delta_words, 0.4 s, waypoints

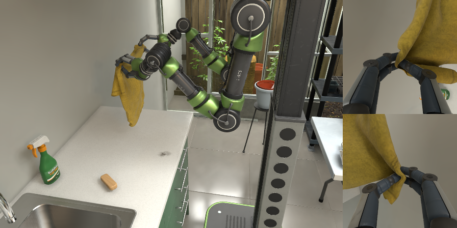R -170 394 1382, -98 4 -21, -5 -100 8, 0, tips 0 -5 141, 12 7 144, -12 7 144. L -231 393 1109, -79 3 61, 8 100 5, 0, tips 0 4 142, 12 -6 144, -12 -6 144. Base. Camera 994, -2 50 87, 100 5 0

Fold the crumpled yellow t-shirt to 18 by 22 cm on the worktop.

R down 20 tipaway 0t500521487i500482490m500482490 L down 20 tipaway 0t500477485i500520489m500519489 B499500500
